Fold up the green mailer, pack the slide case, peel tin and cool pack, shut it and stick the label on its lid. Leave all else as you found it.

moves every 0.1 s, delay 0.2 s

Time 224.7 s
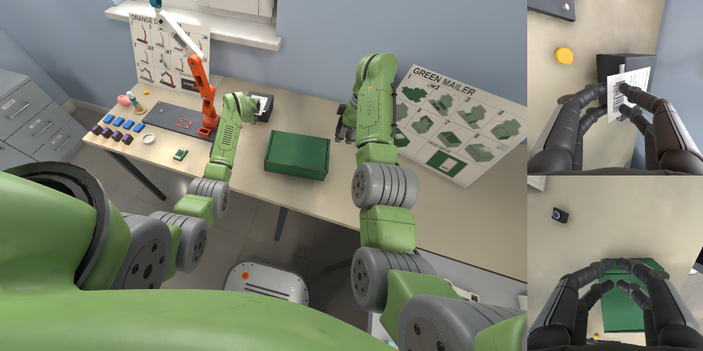C560 R573643375500600500480500402004t518490647i518510647m482509646r482490647e562593299 L491661425519572567519431569008t518512647i518487647m482484646r482514646e466626308

L500498499i500505500m500504500r500495500
L500497499i500505500m500504500r500495500
L500496499i500501500m500504500r500500499
L500493499m500505500r500501499
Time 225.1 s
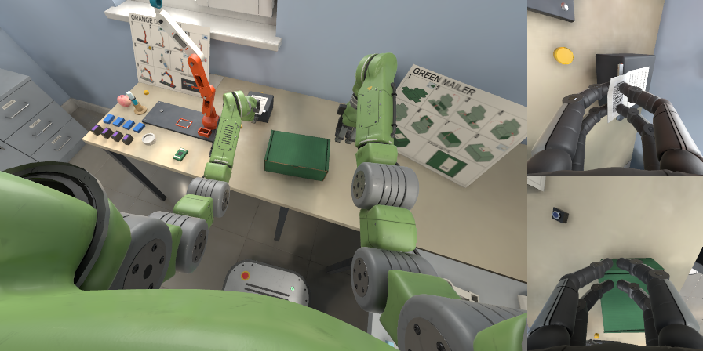C560 R573643375500600500480500402004t518490647i518510647m482509646r482490647e562593299 L491660426519572567519431569005t518513647i518492647m482489646r482509647e466626308

L500488499m500505500
L500481499t500499500i500502499m500503500r500499500
L499475499t500495498i500508497m500505497r500493498
L499471499t500497500i500503500m500502500r500499500
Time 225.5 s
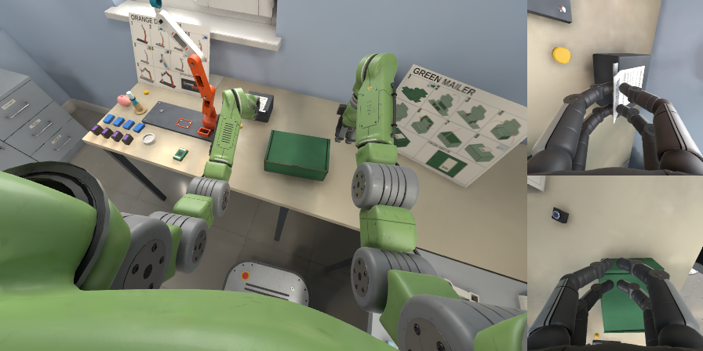C560 R573643375500600500480500402004t518490647i518510647m482509646r482490647e562593299 L491656425519572567519431569005t518513647i518492647m482493647r482510646e466625308

L500467499t500495500m500501500
L500474499t500499500i500503499m500503499r500497499
L500487499t500495497i500510494m500510495r500490495
L500497499t500491495i500517491m500516492r500484493
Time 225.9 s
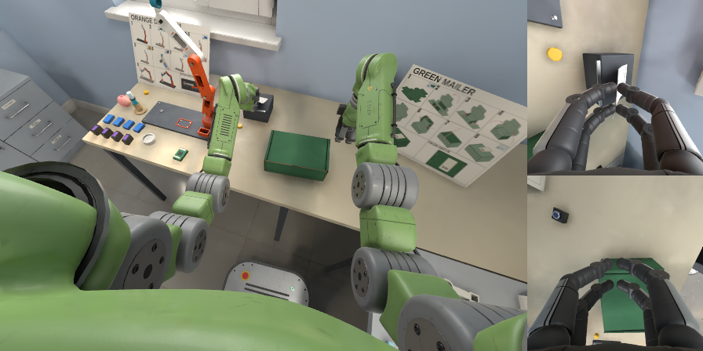C560 R573643375500600500480500402004t518490647i518510647m482509646r482490647e562593299 L491644425519572567519430569000t518509647i518495647m482494647r482509646e466622310

hold
Li500514493m500515492
Li500513493
hold
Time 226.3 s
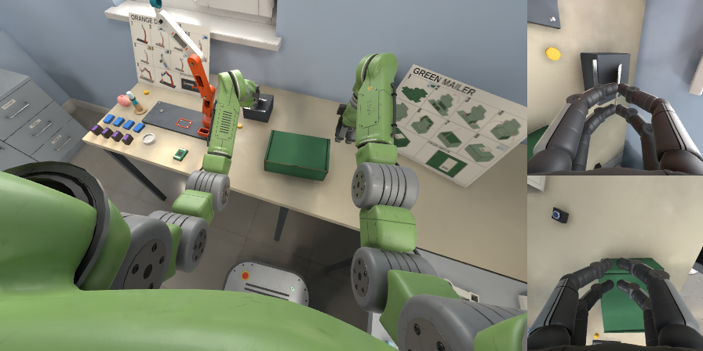C560 R573643375500600500480500402004t518490647i518510647m482509646r482490647e562593299 L491643425519572567519431569000t518509646i518498645m482495646r482507646e466621311

L500498498
hold
hold
hold
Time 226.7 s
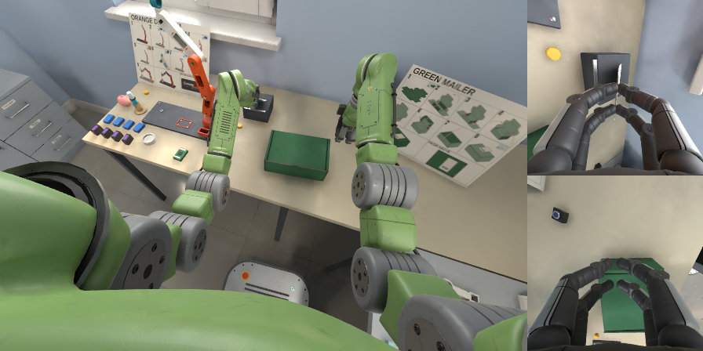C560 R573643375500600500480500402004t518490647i518510647m482509646r482490647e562593299 L491642425519572567519431569000t518509646i518497645m482495646r482507646e466621311

L510485487501500500500
L521472475503499499500
L529474466504498499500
L532484462504498499500
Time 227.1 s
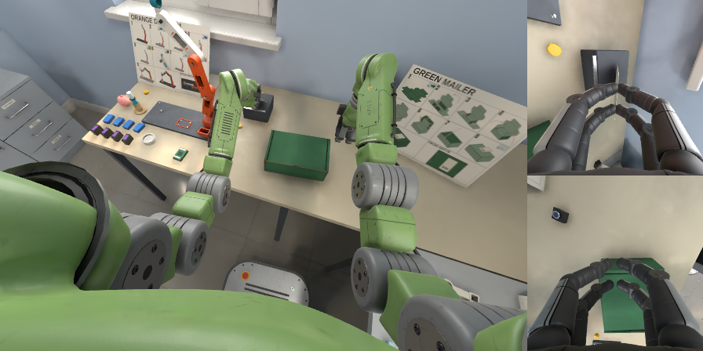C560 R573643375500600500480500402004t518490647i518510647m482509646r482490647e562593299 L494639422519571568519430569000t518509646i518497645m482495646r482507646e467622309

L534493460503499499500
L535498461503499499500
R500500499 L535501461503499499500
L535501460503499499500
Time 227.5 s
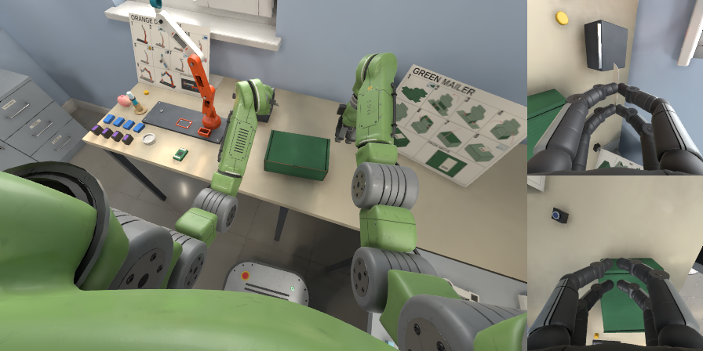C560 R573643375500600500480500402004t518490647i518510647m482509646r482490647e562593300 L507633407518567572516426565000t518509646i518497645m482495646r482507646e471626299

L534500460503499499500
L534500460503499499500
L534500460503499499500
L533501461503499499500
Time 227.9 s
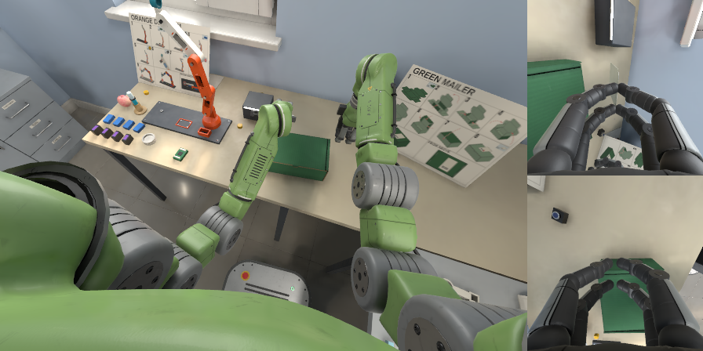C560 R573643375500600500480500402004t518490647i518510647m482509646r482490647e562593300 L521633390517563576514423562000t518509646i518497645m482495646r482507646e474631288

L531505464504499499500
L527511468504499499500
L517518478505499499500
R497500500 L506523488505500499500
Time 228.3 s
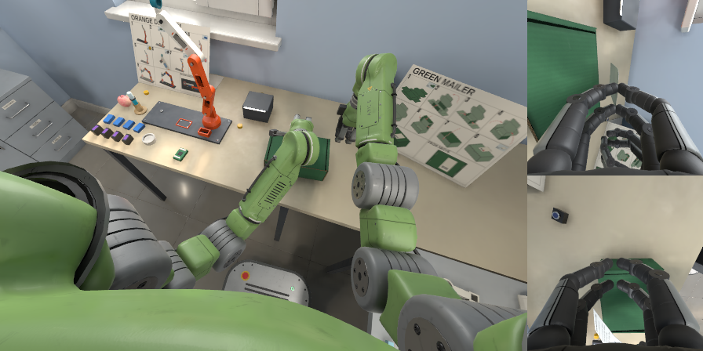C560 R573643375500600500480500402004t518490647i518510647m482509646r482490647e562593300 L535635375517559579512419557000t518509646i518497645m482495646r482507646e475633279

R484503505 L500523493505501499500
R469506509 L498520492504501499500
R462507511 L497516491503500499500
R462507512 L496514489502500499500
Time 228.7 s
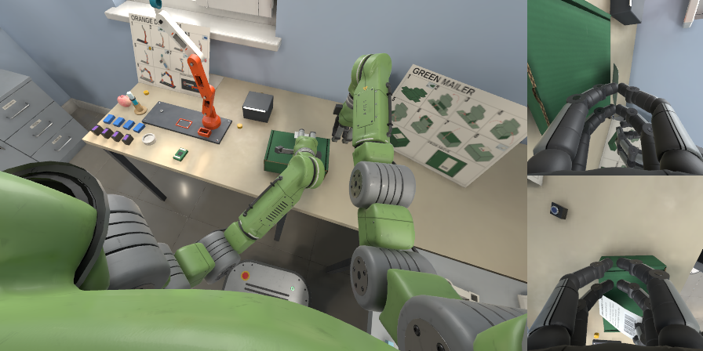C560 R569644377500600500480500402004t518490647i518510647m482509646r482490647e561593301 L538644370517553583511415552000t518509646i518497645m482496646r482507646e472637273

R462507512 L497513489502500499500
R463508511 L498512489
R465509511 L499507492
R468511510 L499501497
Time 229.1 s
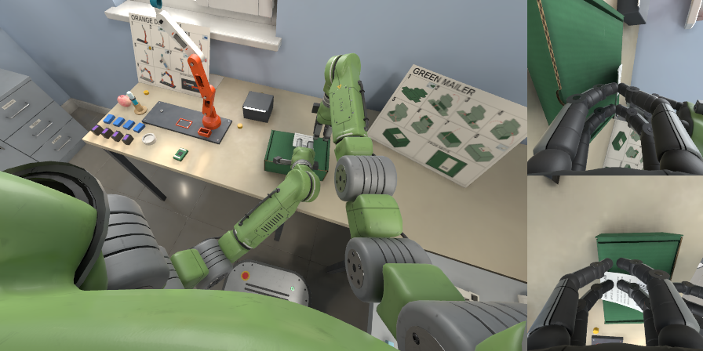C560 R553648382500600499480500402004t518490647i518510647m482509646r482490647e554593305 L537650366518550585510413549000t518509646i518497645m482496646r482507646e467639268

R479515505
R491517501
R498516499
R500511499
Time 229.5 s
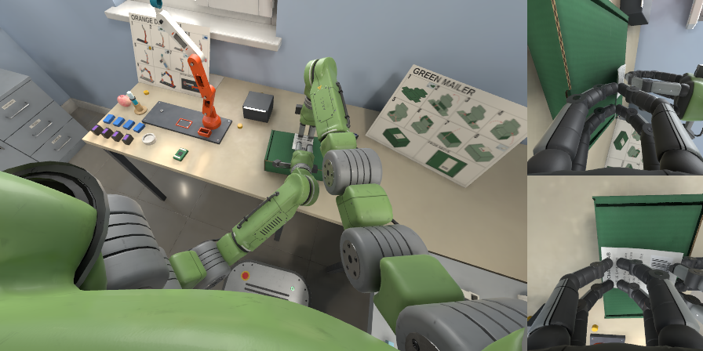C560 R542654386500600499480499402004t518490647i518510647m482509646r482490647e548593309 L537651364518550585510413549000t518509646i518497645m482496646r482507646e466640267

R501505498
L500500499
Rm500501501r500498501
hold
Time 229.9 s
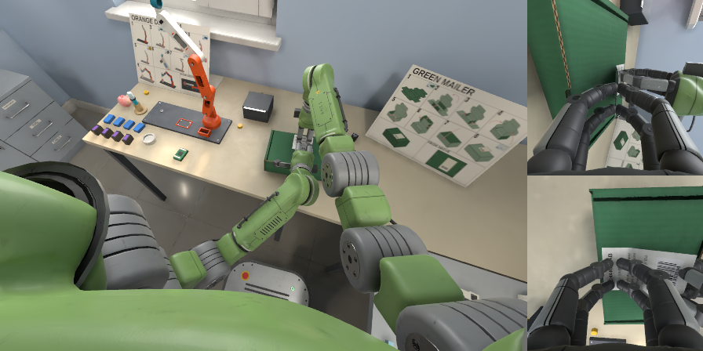C560 R542657386500600501480501402003t518490646i518510646m482509646r482491646e547595309 L537651365518550585510413549000t518509646i518497645m482496646r482507646e466640267

Lt500493497i500510495m500511495r500489495
Rt500499501r500497502 Lt500498499i500503498m500504498r500496498
Lt500501500i500499500m500499500r500501500
Lt500502500i500499500m500499500r500501500
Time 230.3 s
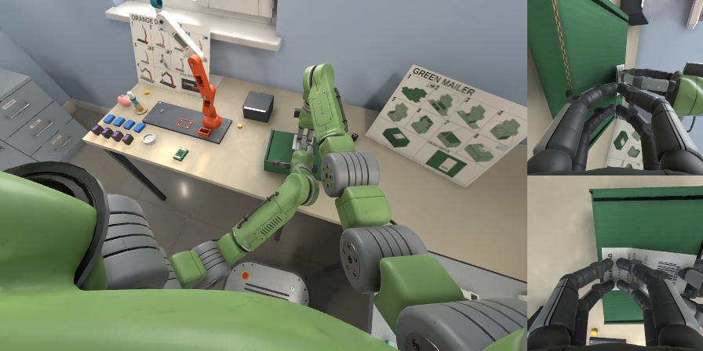C560 R542657386500600501480501402003t518490646i518510646m482509646r482491646e548595309 L537651365518550585510413549000t518509646i518497645m482496646r482507646e466640267

Lt500502500i500498500m500498500r500502500
Rr500496502 Lt500503500i500498500m500498500r500502500
Rm500502501 Lt500506500i500492500m500492500r500506500
Rr500495502 Lt500504500i500488500m500492500
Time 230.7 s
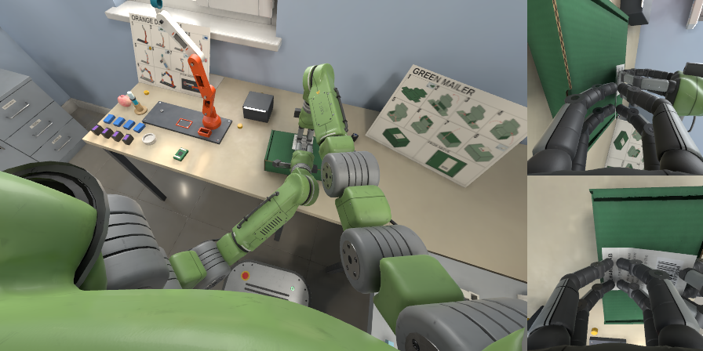C560 R542656387500600501480501402003t518491646i518510647m482509646r482492646e548595309 L537651365518550585510413549000t518511646i518495646m482493646r482509646e466640267

Li500487500m500493500r500505500
Lt500501501i500489501
Rr500494502
hold
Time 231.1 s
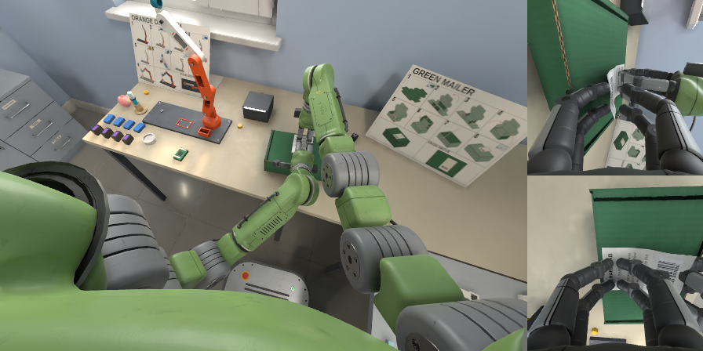C560 R542656387500600501480501402003t518491646i518510647m482510646r482492646e548595309 L537651365518550585510413549016t518515646i518483646m482486646r482515646e466640267

Rt500498501
Rr500494502 Li500500501
Rr500494502 L500498498i500501501
Rm500502501r500494502 L498493489i500502501
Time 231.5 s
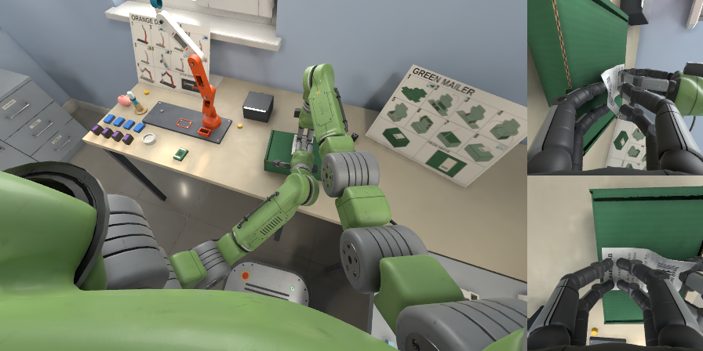C560 R542656387500600501480501402003t518490646i518510647m482510647r482491646e548595309 L537651365518550585510413549021t518516647i518479646m482484646r482516646e466640268

Rr500494502 L493488480i500503500
R501505498 L480485478498500501500i500504499
R501504498r500497501 L467485483496500501500i500505498
R501500497 L455487492494500501500
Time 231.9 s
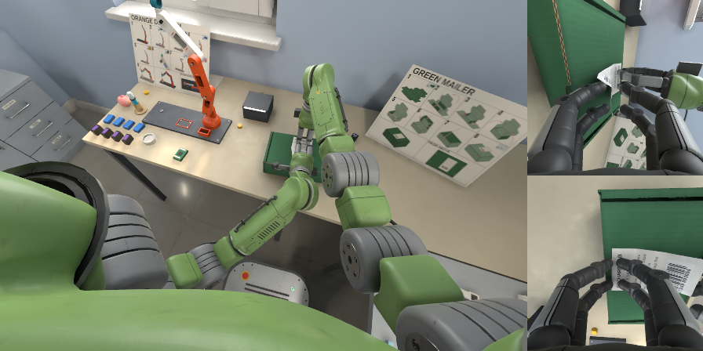C560 R541656386500600500480500402004t518490647i518510647m482512647r482489647e547595309 L535648360518550585510413549020t518516647i518480648m482484646r482516646e464640265

R500495495m500499500r500498501 L448489499493499502500i500503498
R498495485 L445490501492499502500i500502499
R496497475t500501499r500502499 L445490501492500502500
R497504479m500499499r500503499 L445490500493500502500
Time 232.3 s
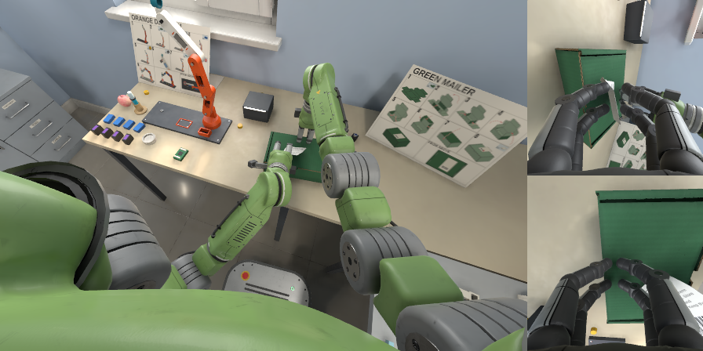C560 R542655385500600500480500402005t518489647i518510647m482511647r482486648e548595308 L516643357517558580512419557016t518516647i518485646m482484646r482516646e455638259

R499508491r500503499 L445490500493499502500
R500508498 L445491502493499503500
Rr500501500 L449492503493499503500i500499501
R500499498 L468495502
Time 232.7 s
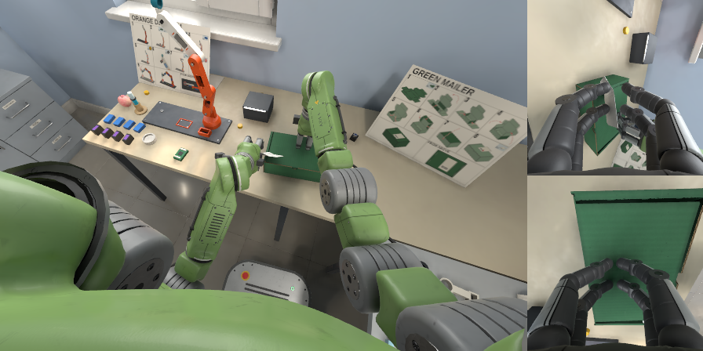C560 R541657380500600501480501402004t518490646i518510647m482510646r482489646e547601303 L492639357516567573513426565015t518516647i518485646m482484646r482516646e452636252

R500494496 L488498500
R497493483r500501500
R495495471 L501499499500500500500
R496504475 L501499498
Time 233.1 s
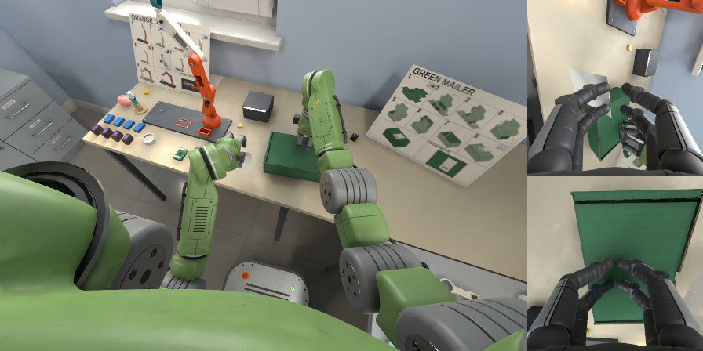C560 R540655378500600500480500402004t518490646i518510647m482510646r482490647e547601302 L481638357515571569514429569016t518516647i518484647m482484646r482516646e455635251

R498508489
R500508498
Li500499500
R500498499r500499501
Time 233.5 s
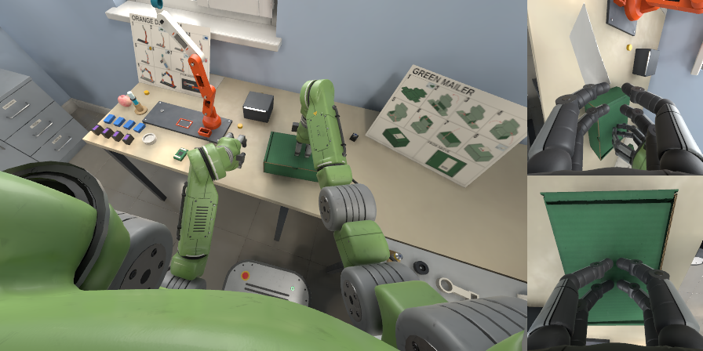C560 R539657371500600501480501402004t518490646i518510647m482510646r482491646e547606295 L481638358515571569514429569016t518516647i518484647m482484646r482516646e455635252

R500492497t500499501
R497492484
R495496472
R496504477
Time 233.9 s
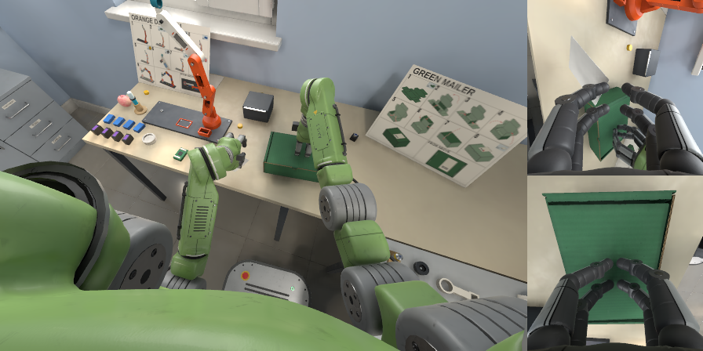C560 R539655370500600500480500402004t518490647i518510647m482510646r482490647e547605294 L481638357515571569514429569017t518516647i518483647m482484646r482516646e455635251

R498508491 Li500501500
R500509498
R500505500
Rr500499500
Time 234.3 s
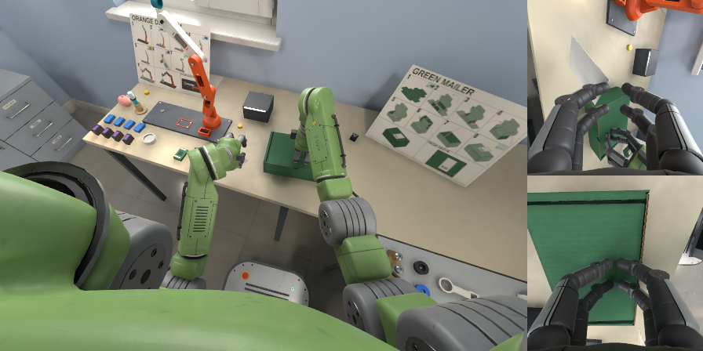C560 R537657363500600501480501402004t518490647i518510647m482510646r482490647e547609288 L481638358515571569514429569017t518516647i518484647m482484646r482516646e455635252

hold
hold
Rr500498501
Rt500498501
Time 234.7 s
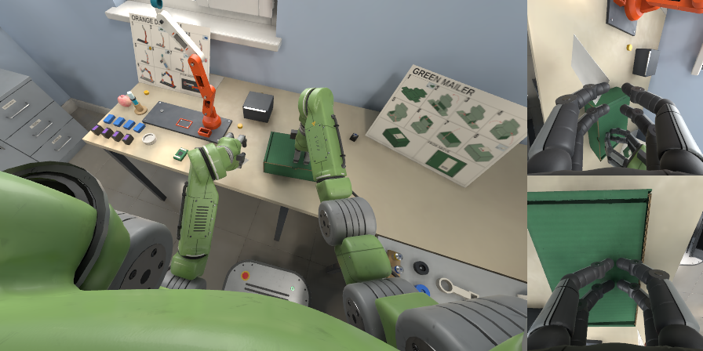C560 R537657363500600501480501402003t518491646i518510646m482510646r482491646e547609288 L481638358515571569514429569016t518516647i518484647m482484646r482516646e455635252

Rr500497501
hold
Rt500497501
Li500500499
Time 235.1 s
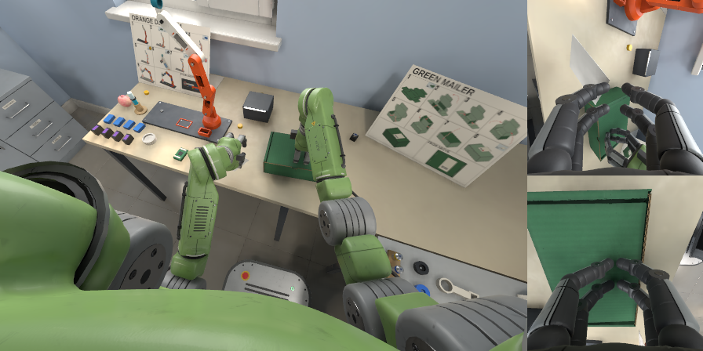C560 R537657363500600501480501402003t518491646i518510646m482510646r482491646e547609288 L481638358515571569514429569016t518516647i518484647m482484646r482516646e455635252

Rr500497501
R501494499 L501494500
R502482499 L502487501i500499500
R512476501r500499500 L504480501500501500500
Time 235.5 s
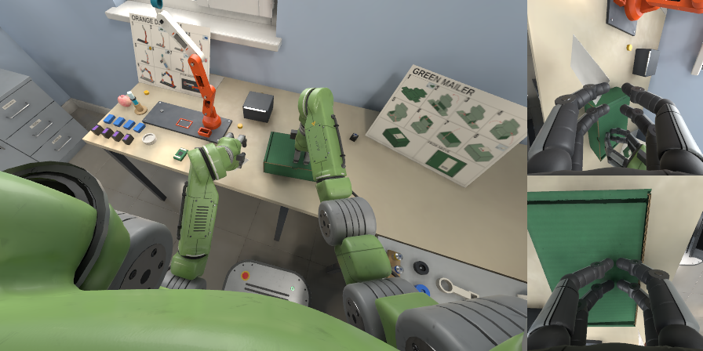C560 R537657363500600500480500402003t518490646i518510646m482510646r482490646e547609288 L481638358515571569514429569016t518516647i518485646m482484646r482516646e455635252

R526478502t500501500r500501500 L506474501
R537484503 L509471500500502500500
R542489504 L511471501500503500500i500500501
R544492505r500501500 L515474502500504500500
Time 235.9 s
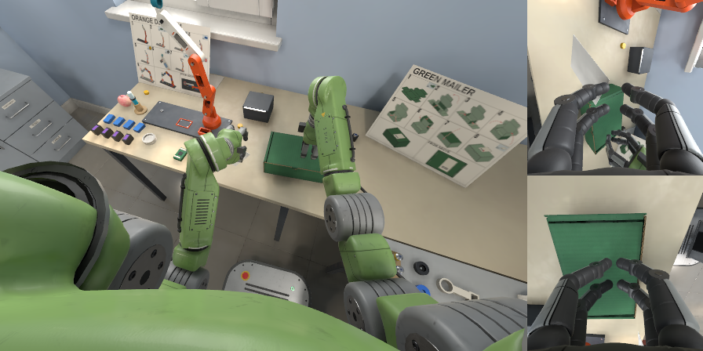C560 R544649364500600500480500402005t518489647i518510646m482510646r482489647e549605289 L483629358516570569515429569016t518516647i518484646m482484646r482516646e456633256

R545492505 L518477504500504500500i500500501
R544492504 L523483505500505500500
R544492504 L527489506500506500500
R543493505e519487508 L529495507500507500500
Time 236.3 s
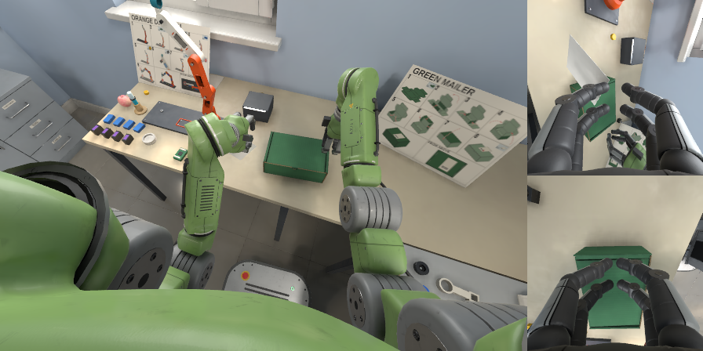C560 R563645366500600500480500402004t518489647i518510646m482510646r482490647e556601291 L490618360519571568519429568017t518516647i518484647m482484646r482516646e459629265

R543493505 L530498508500507500500
R531494502 L530500508500507500500
R513497500 L530501508500507500500
L529500508501507499500
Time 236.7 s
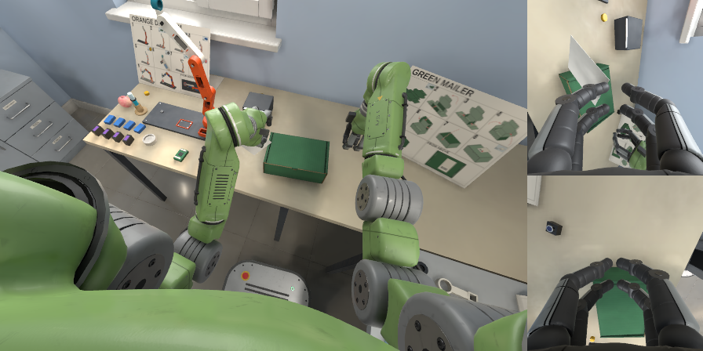C560 R581644368500600500480500402004t518489647i518510646m482510646r482490647e564597294 L502618363525571566526430566017t518516647i518484647m482484646r482516646e463628272

R499499499 L529500508501507499500i500501499
L529500508500507499500
L529500508500506500500
L530500508501506500500
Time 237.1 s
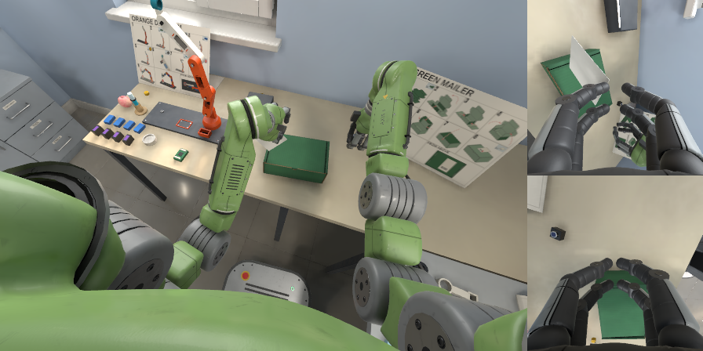C560 R583643369500600500480500402004t518489647i518510646m482510646r482490647e566596295 L516618367532571563532430563016t518516647i518484647m482484646r482516646e467627279

L530500508501507499500
L529500508500507499500
L529500508500507499500
L529500508501507499500
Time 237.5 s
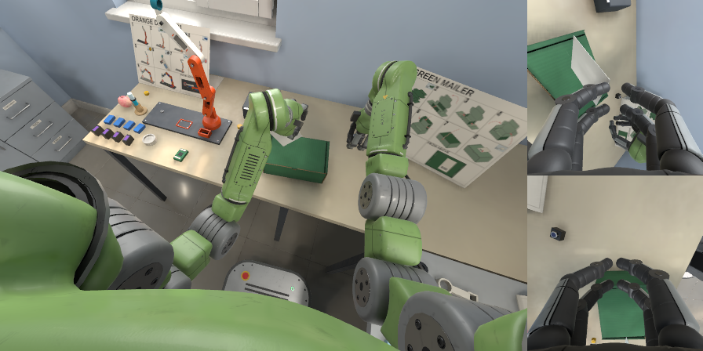C560 R583643368500600500480500402004t518489647i518510646m482510646r482490647e566596294 L528618371538571560538430560016t518516647i518485646m482484646r482516646e472625284

L529500508501507500500i500499501
L529500508500506500500
L527500507500506499500
L522501506500505499500
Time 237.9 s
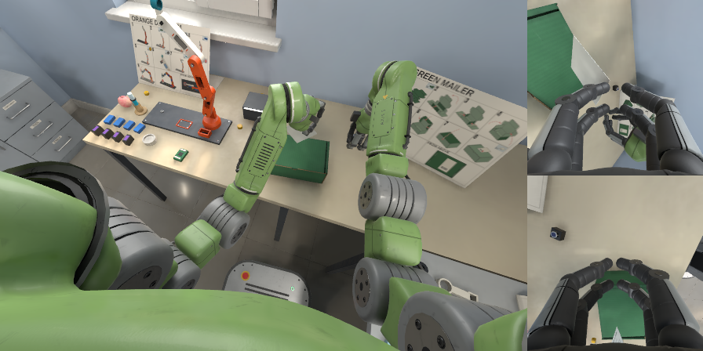C560 R583643368500600500480500402004t518489647i518510646m482510646r482490647e566596294 L542619375543571555544430556016t518516647i518484647m482484646r482516646e478622290

L517502505501503500500
L514502505501503499500
L513502504
L509501503500501500500i500501499
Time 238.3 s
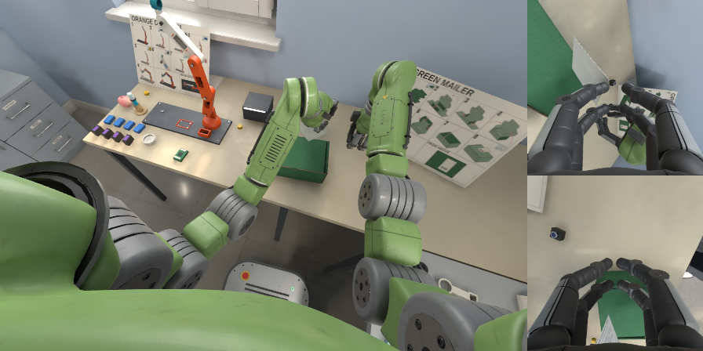C560 R582643368500600500480500402004t518489647i518510646m482510646r482490647e566596294 L551620378547571553547430553017t518516647i518483647m482484646r482516646e483620294

L504500501
L500500499
hold
hold
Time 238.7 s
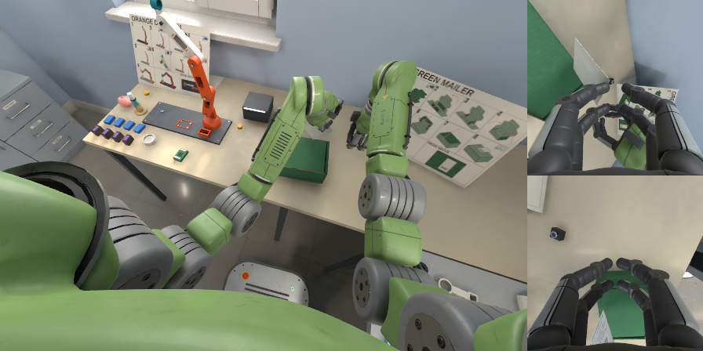C560 R582643368500600500480500402004t518489647i518510646m482510646r482490647e566596294 L554621379547571552548430552016t518516647i518485646m482484646r482516646e485619296

hold
R499499499 Li500499500
R499498499
hold
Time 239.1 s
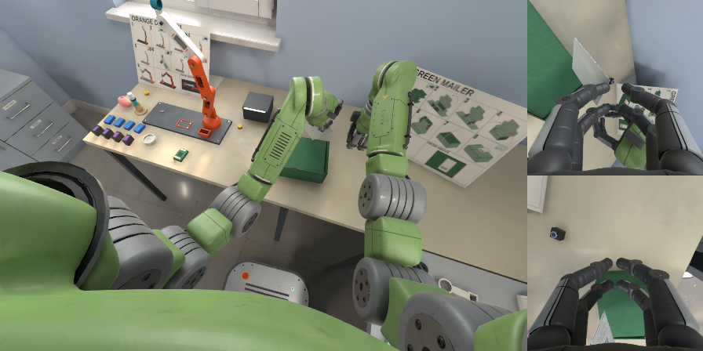C560 R583643368500600500480500402004t518489647i518510646m482510646r482490647e566596294 L554621379548571552548430552016t518516647i518485646m482484646r482516646e485619296

L498499499
Li500500501
hold
hold
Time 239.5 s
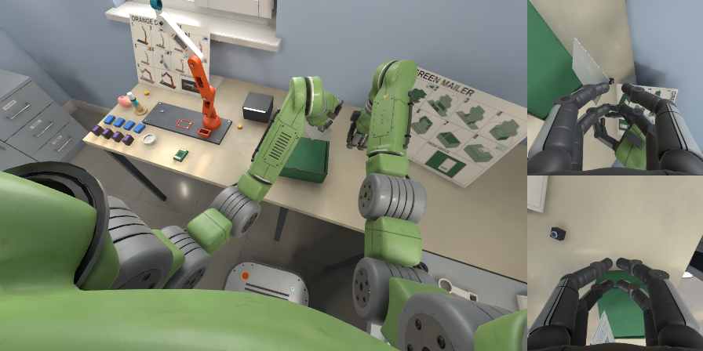C560 R582643368500600500480500402004t518489647i518510646m482510646r482490647e566596294 L554621379548571552548430552017t518516647i518484646m482484646r482516646e485619296

hold
hold
hold
hold
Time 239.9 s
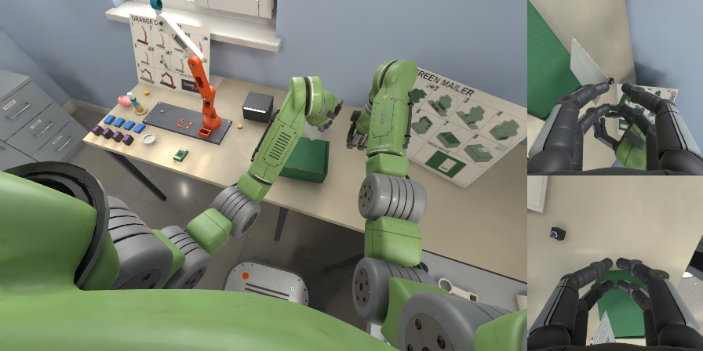C560 R582643368500600500480500402004t518489647i518510646m482510646r482490647e566596294 L554621379548571552548430552017t518516647i518484647m482484646r482516646e485619296

L502503502i500500499
L505506503
L503506502500499500500
L499505499
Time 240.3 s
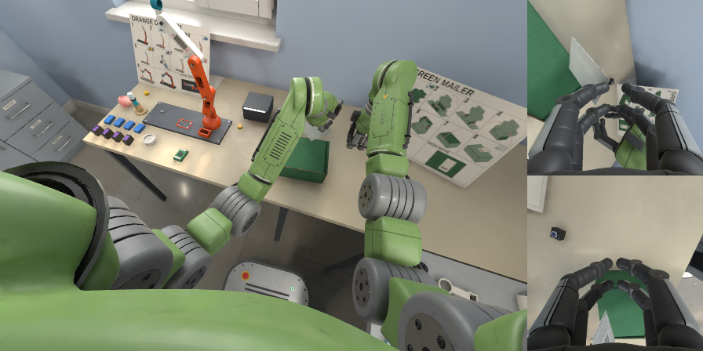C560 R582643368500600500480500402004t518489647i518510646m482510646r482490647e566596294 L555622380547571552548430552016t518516647i518484647m482484646r482516646e485619296

L495505494501499499500
L491503490
L488502487501500499500i500501500
L487503487
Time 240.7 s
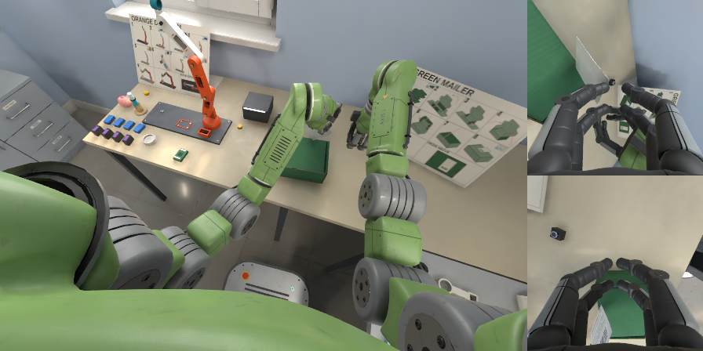C560 R582643368500600500480500402004t518489647i518510646m482510646r482490647e565596294 L554624379547570553547429553017t518516647i518484646m482484646r482516646e484621295

L488504487501500499500
L488504487501500499500
L488505486501500499500i500500501
L488506487501500499500
